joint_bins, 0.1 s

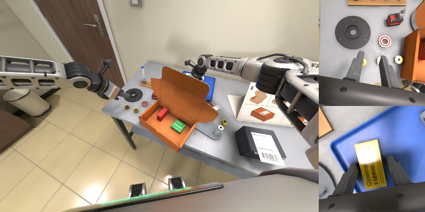R joints 78 32 -101 49 103 -56 -30, 613 -262 21, 20 19 -96, 69 -72 0, 56. L joints 104 43 -124 109 73 -33 30, 496 108 129, 41 -40 -82, -73 -69 -3, 30. Torso joints 426. Base. Head -8 52. Camera 115 -11 492, 61 -9 -78, -14 -99 0

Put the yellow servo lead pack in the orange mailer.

128 128 128 129 128 128 128 37 128 128 128 128 128 128 128 70 128 128 128 128 128 128
